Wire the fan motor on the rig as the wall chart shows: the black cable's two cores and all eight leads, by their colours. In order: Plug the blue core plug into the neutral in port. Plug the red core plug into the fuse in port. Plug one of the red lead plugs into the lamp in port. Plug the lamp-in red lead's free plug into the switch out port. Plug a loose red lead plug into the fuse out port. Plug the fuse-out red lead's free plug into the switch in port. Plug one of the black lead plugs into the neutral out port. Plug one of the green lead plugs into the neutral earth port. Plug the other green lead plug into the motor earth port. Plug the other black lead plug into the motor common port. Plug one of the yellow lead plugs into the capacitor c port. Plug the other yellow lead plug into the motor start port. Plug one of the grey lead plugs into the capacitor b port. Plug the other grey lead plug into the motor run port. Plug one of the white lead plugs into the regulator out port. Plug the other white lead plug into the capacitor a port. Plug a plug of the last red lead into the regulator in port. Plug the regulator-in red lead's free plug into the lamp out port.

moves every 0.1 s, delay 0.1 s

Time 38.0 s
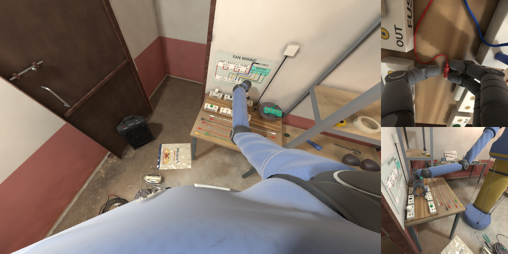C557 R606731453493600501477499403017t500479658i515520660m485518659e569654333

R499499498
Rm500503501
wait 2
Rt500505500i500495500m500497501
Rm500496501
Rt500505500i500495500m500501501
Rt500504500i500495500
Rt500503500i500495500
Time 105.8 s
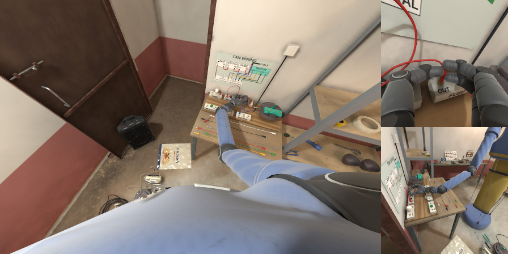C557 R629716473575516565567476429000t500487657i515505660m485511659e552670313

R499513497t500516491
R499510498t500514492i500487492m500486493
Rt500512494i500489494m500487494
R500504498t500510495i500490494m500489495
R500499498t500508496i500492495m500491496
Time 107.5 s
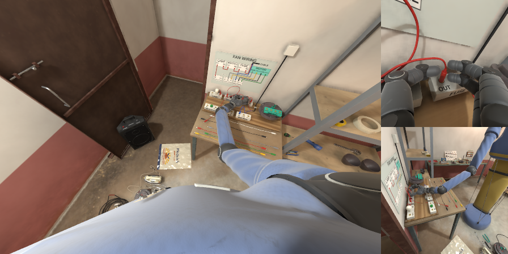C557 R629718473575516565567476429018t500478659i515519660m485520660e552669313

Rm500501500
R499497498
R496496495e503501499
R491495491e500504493
R484492486
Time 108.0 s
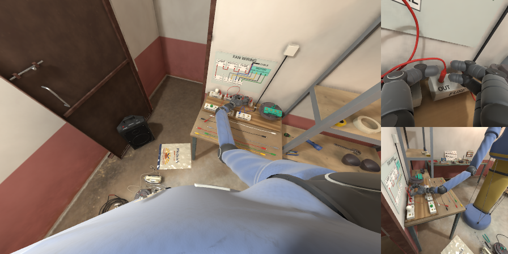C557 R628717472574516565567476429022t500477659i515522660m485521660e552671310

R479488482
R477483480
R478476481500499501500
R478476483497495507500
R478479483493491514500
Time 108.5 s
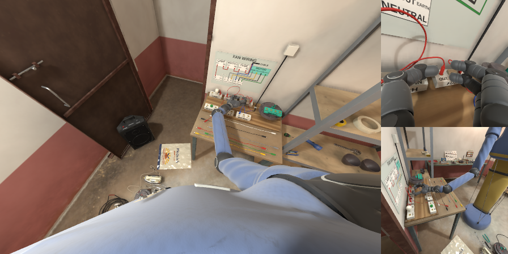C557 R618709463573518566568477431022t500477659i515522660m485521660e545678296

R476479482490487519500e491512467
R471479479488486522500
R465479476486486523500
R459481474485486524500
R454484472483487525500e485497500
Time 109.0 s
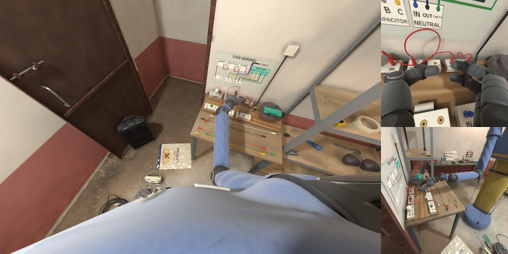C557 R602700453543554572587494452022t500477659i515522660m485521660e537682283

R450488470482490524500e497497507
R448491470481493523500e508497513
R448497470480496522500e521498516
R447500471479499520500
R447506471478502518500
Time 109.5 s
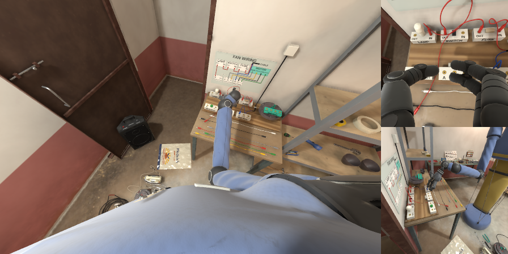C557 R574697438506584554591518462022t500477659i515522660m485521660e544682286

R447512472478506516500
R449518473478510514500
R451524474478514512500
R456532477479519509500
R464538481481522507500
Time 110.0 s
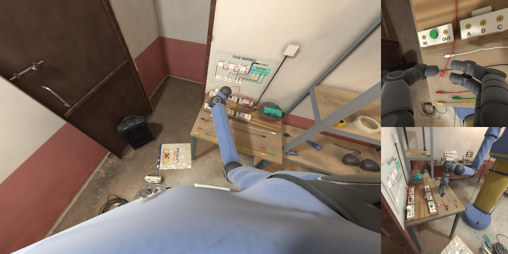C557 R547707423489597522576523440022t500477659i515522660m485521660e561680292

R476537488486520505500
R486532493491516503500
R493524495
R497516497
hold
